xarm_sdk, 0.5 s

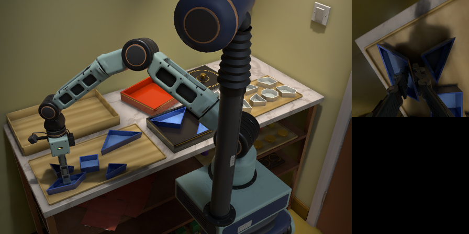R 440 406 854, -9 2 -100, 97 -21 -9, 13. Base. Camera -622 629 1830, 69 -44 -58, -54 -84 1
arm.set_servo_cartesian([440.2, 406.2, 854.0, -174.8, -0.2, 78.1])
arm.set_gripper_position(80)
base.move(0.0, 0.0, 0.0)

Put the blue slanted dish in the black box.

arm.set_gripper_position(0)
base.move(-0.1, -0.1, 0.0)
